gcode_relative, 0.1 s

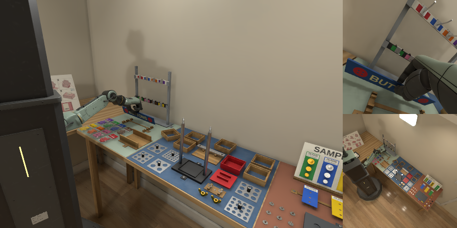R 275 -637 70, 9 -40 -91, 4 -92 40, 0, tips 19 47 148, 23 64 149, 8 53 83, -14 48 74. Base. Camera -827 -32 552, 72 -60 -36, -63 -78 4

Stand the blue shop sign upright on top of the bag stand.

G91 G1 X-1.9 Y6.1 Z11.3
M100 (middle) 0.0 0.1 -1.5
M100 (ring) 0.0 1.0 -0.9
